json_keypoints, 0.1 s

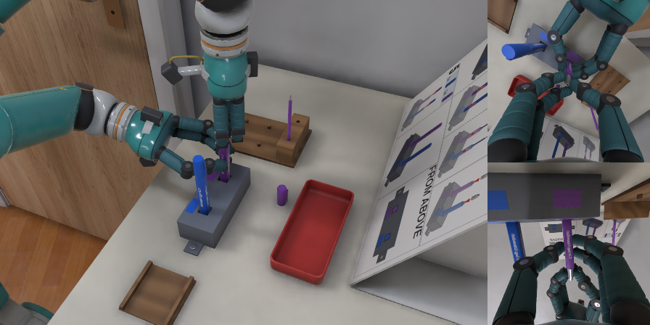R 496 313 81, 96 12 -25, -12 99 0, 7, tips 0 -13 145, 12 12 146, -12 12 146. L 507 319 133, -2 -3 -100, -50 87 -2, 0, tips 0 9 145, 12 -12 147, -12 -1 144. Camera 756 -166 638, -29 63 -72, 92 39 -3
{"right": {"points": [380.1, 298.9, 110.7, 497.3, 299.4, 81.2, 493.9, 326.6, 81.2], "thumb": [0.0, -12.9, 144.9], "index": [11.5, 11.8, 146.1], "middle": [-11.5, 11.5, 146.0]}, "left": {"points": [509.4, 323.2, 252.5, 502.4, 328.1, 132.4, 512.4, 310.8, 132.8], "thumb": [0.0, 9.0, 144.8], "index": [11.5, -11.8, 147.1], "middle": [-11.5, -0.7, 144.1]}}

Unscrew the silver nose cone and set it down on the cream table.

{"right": {"points": [384.2, 300.3, 110.5, 500.9, 304.9, 81.2, 498.4, 324.8, 81.2], "thumb": [0.0, 3.2, 137.7], "index": [11.5, 3.6, 143.2], "middle": [-11.5, -1.4, 140.3]}, "left": {"points": [510.1, 323.7, 251.6, 502.3, 329.8, 131.4, 513.6, 310.1, 131.8], "thumb": [0.0, 12.0, 144.8], "index": [11.5, -14.8, 147.1], "middle": [-11.5, -3.7, 144.1]}}
